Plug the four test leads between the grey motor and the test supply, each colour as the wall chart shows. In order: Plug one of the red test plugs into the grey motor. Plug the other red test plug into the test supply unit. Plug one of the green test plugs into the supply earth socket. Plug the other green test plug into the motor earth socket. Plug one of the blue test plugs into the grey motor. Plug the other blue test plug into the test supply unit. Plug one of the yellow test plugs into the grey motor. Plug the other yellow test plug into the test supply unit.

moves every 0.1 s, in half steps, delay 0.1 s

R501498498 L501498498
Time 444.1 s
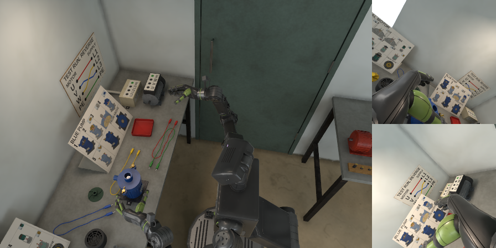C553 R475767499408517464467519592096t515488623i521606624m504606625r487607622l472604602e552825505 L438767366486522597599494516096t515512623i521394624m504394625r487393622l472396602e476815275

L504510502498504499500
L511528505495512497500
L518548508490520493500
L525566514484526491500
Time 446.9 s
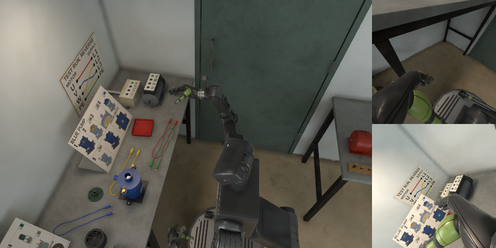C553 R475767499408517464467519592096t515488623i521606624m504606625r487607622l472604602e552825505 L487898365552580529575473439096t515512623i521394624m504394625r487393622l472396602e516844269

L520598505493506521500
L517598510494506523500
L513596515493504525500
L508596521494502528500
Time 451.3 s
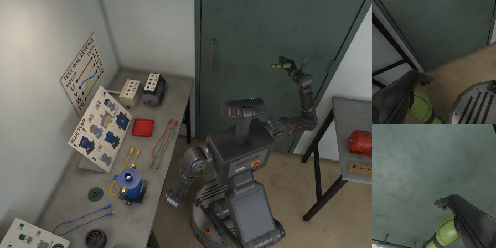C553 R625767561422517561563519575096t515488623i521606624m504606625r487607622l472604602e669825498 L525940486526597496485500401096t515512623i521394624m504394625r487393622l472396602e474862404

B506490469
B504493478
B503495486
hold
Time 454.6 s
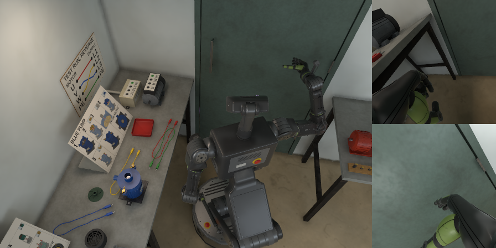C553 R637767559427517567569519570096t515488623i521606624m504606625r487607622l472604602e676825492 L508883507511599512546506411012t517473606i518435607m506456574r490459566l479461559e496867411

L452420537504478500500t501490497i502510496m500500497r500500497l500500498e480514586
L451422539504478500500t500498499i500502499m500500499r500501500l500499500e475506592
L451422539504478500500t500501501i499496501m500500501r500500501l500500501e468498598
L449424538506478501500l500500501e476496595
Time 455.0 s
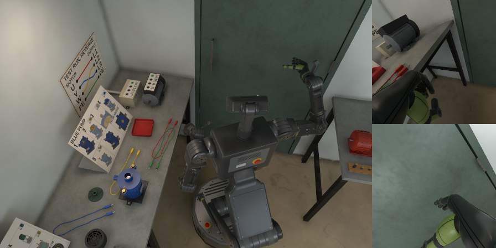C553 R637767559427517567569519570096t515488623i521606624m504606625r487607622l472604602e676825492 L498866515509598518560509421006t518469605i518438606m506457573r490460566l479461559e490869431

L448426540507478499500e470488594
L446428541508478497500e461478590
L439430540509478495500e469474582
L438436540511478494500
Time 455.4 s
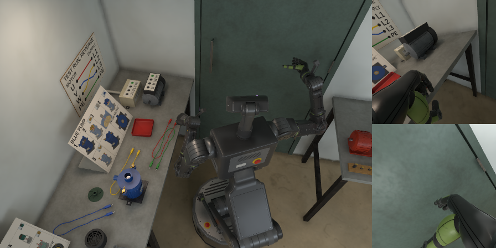C553 R637767559427517567569519570096t515488623i521606624m504606625r487607622l472604602e676825492 L486850525507597525573512433010t517471606i518435607m506457574r490460566l479461560e483865450

L436442539513476495500
L434458533517474492500
L434480524520474490500
L444506512522476490500
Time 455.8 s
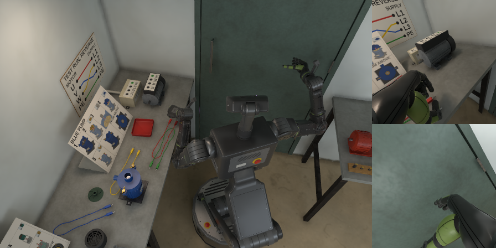C553 R637767559427517567569519570096t515488623i521606624m504606625r487607622l472604602e676825492 L472841533507592538585514450010t517471606i518435607m506457574r490460566l479461560e482862458

L460532497519482491500e504520443
L475542488517488492500e501520432
L487538485513492495500e509516438
L494526489508494497500
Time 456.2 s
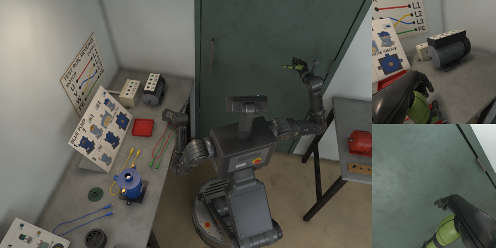C553 R636767559427517567569519570096t515488623i521606624m504606625r487607622l472604602e676825492 L466848532508587549591514460010t517471606i518435607m506457574r490460566l479461560e483866445

hold
hold
hold
hold
L515512487500502500500
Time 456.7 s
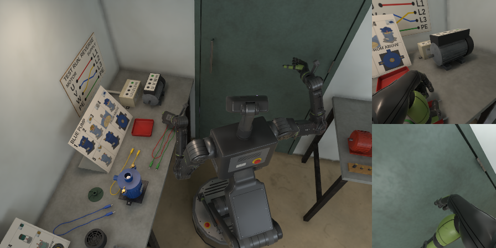C553 R637767559427517567569519570096t515488623i521606624m504606625r487607622l472604602e676825492 L466850531508586551591514462010t517471606i518435607m506457574r490460566l479461560e484867443

L531526475500504500500
L538530471500504500500
L534528474
L520516485500502500500
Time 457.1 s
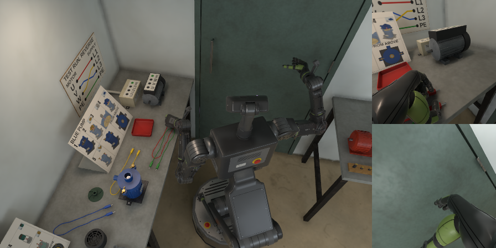C553 R637767559427517567569519570096t515488623i521606624m504606625r487607622l472604602e676825492 L473855526509586551590514460010t517471606i518435607m506457574r490460566l479461560e489869434

hold
L498502499
hold
L497500501
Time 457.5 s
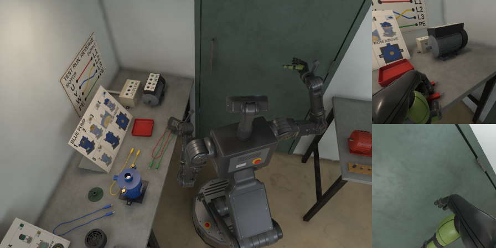C553 R637767559427517567569519570096t515488623i521606624m504606625r487607622l472604602e676825492 L474856525510586551590514459010t517471606i518435607m506457574r490460566l479461560e490869432

L495502502
L491504505
L492508503
L496510500
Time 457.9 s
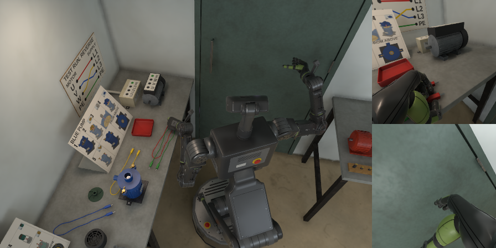C553 R637767559427517567569519570096t515488623i521606624m504606625r487607622l472604602e676825492 L473857526510586550590514459010t517471606i518435607m506457574r490460566l479461560e489869432

L498510499
L497514501i500500501
L497500501500500500500
L497500501499500497500
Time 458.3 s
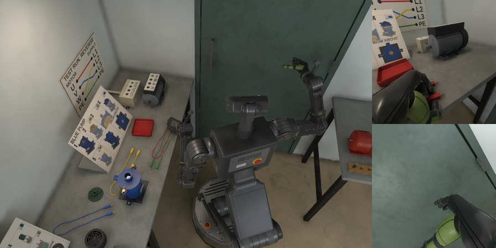C553 R637767559427517567569519570096t515488623i521606624m504606625r487607622l472604602e676825492 L473858526509585551590515459010t517471606i518435607m506457574r490460566l479461560e490869431

L497500501499500497500
hold
hold
L499502502
L499502502499500497500t500497500i500503500
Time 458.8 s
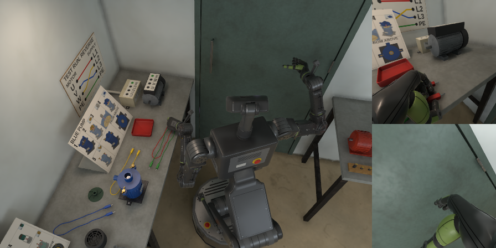C553 R637767559427517567569519570096t515488623i521606624m504606625r487607622l472604602e676825492 L473857526509586551590515459010t517471606i518435608m506457574r490460566l479461560e490869431

L503508499493500486500t500497499i500503498r500500499e486496511
L507514499489502475500t501493498i501507497m500500497r500500497l500500498e472494518
L504516500490502480500t501490496i501509496l501500497e478494514
Lt501489495i501509497m500500497r500500497
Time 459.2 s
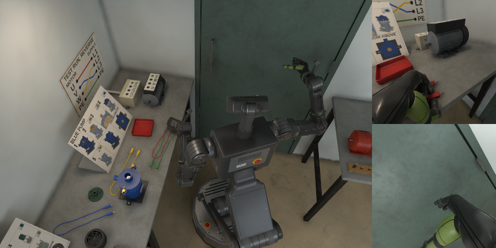C553 R637767559427517567569519570096t515488623i521606624m504606625r487607622l472604602e676825492 L475858525518586547591504458002t518466605i519442605m506457572r490460564l479461558e486868434

Lt502483491i503513493m500500497r500500497l501499497
Lm500500497r500500497
Lt501481490i503516491m500500497r500500497l500500498
L497504501m500500497r500500497l500500498
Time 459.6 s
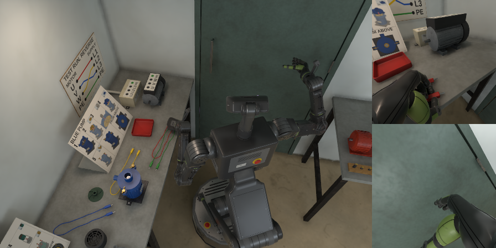C553 R637767559427517567569519570096t515488623i521606624m504606625r487607622l472604602e676825492 L475858525520586546591501458001t519465605i519441606m506457568r490460561l479460555e485868434

L497496501m500500497l500500498
L497486503m500500497r500499497l500499498
L498474504t501484490l500499498
L500464500t501488493i501512493m500499498
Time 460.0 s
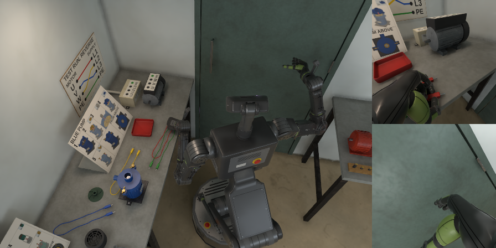C553 R637767559427517567569519570096t515488623i521606624m504606625r487607622l472604602e676825492 L475856525521587546591501458000t518464606i520441607m506457565r490459558l479460552e485868438

L500456500t500493495i500508495m500499498r499499498l500499498
L498464499t500493496i501507496l500499499
L498482499m500499499r499498499
hold
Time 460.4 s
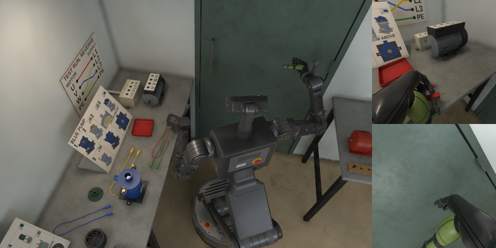C553 R637767559427517567569519570096t515488623i521606624m504606625r487607622l472604602e676825492 L475849525520587546591501458001t518465606i518442607m506456562r490458555l478458550e483866444

Lt501491496i502509496
hold
R498494499 L497496501
R498484499e500486500 L497486501e497486501
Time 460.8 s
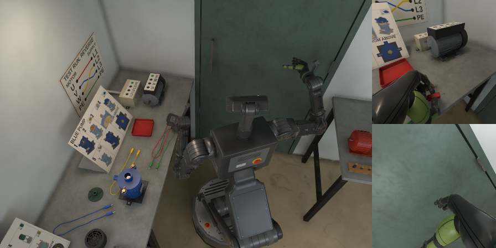C553 R637767559427517567569519570096t515488623i521606624m504606625r487607622l472604602e676824493 L475848525520587546591501458001t518465606i519442607m506455562r490457556l478458550e483866444

R497470501e498472499 L498472499e499468497
R497456501e500458500 L498458499e499458502
R498448499e504448502 L498448499e497456512
R498450499e504452502 L498452499e498458510
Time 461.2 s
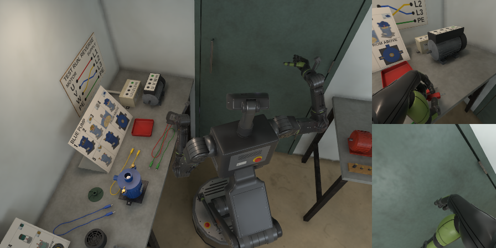C553 R637759559427517567569519570096t515488623i521606624m504606625r487607622l472604602e677815493 L475841525520587546591501458001t518465606i519442607m506455562r490457556l478458550e482858445

R498458499e500460500 L498460499e499460502
R498460499e500462500 L498462499e500460500
R496462498e498464499 L498462499e501460498
R496460498e498464499 L498460499e501460498
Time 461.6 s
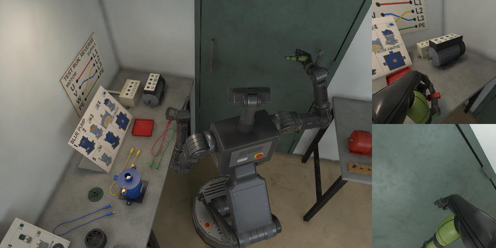C553 R637750559427517566569519570096t515488623i521606624m504606625r487607622l472604602e677806493 L475832525520587546591501458001t518465606i519442607m506455562r490457556l478458550e482849446

R498458499e498462499 L498460499e500460500
R498464499e498466499 L498466499e502462496
R498478499e495482497 L498478499e503470488
L498492499t501492496i501509494e502484490
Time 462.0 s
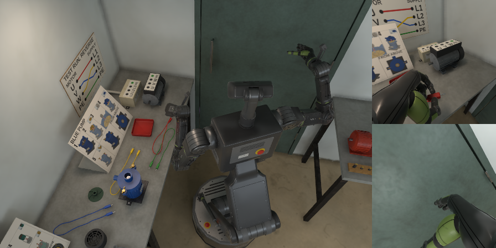C553 R637742559427517567569519570096t515488623i521606624m504606625r487607622l472604602e676800492 L475824525520587546591501458001t518465606i519442607m506455562r490457556l478458550e483841444

hold
hold
hold
hold
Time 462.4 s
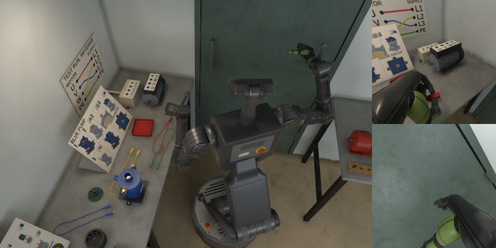C553 R637742559427517567569519570096t515488623i521606624m504606625r487607622l472604602e676800492 L475824525520587545591501458001t518465606i518442607m506455562r490457556l478458550e483841444

hold
L490496513495500506500
L478492529491502514500
L466486544486506520500
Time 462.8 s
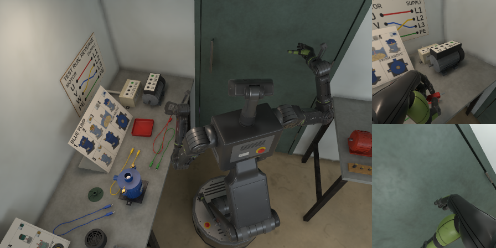C553 R637742559427517567569519570096t515488623i521606624m504606625r487607622l472604602e676800492 L473823528516589543590504457001t518465606i518442607m506455562r490457556l478458550e480840448

L460482552482508525500
L457478555479508526500
L457476555479508526500t500491496i502510493
L458472553481508527500t500489495i502512492m500500501
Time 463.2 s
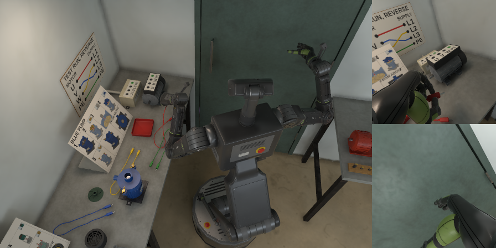C553 R637742560427517567569519570096t515488623i521606624m504606625r487607622l472604602e676800492 L463819540500596528586514450001t518465606i518442607m506455562r490457556l478458550e471831462

L459470551481508527500t500486493i503514491
L457468551479510526500t501485492i501515490
L456468548479510526500t503482490i498515489
L458468547480510524500t504480489i502518487
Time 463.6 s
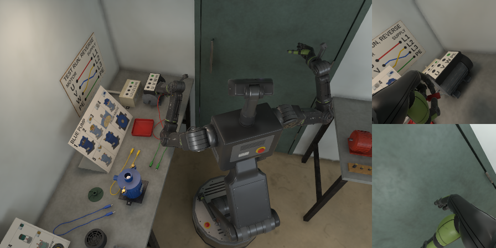C553 R637742560427517567569519570096t515488623i521606624m504606625r487607622l472604602e676800492 L453813551482598512578522441001t517465607i519442607m506455563r490457556l478458550e465820474

L458468547478510523500t504480488
L458468544477510525500
L459468541477508525500
L461468537478508523500
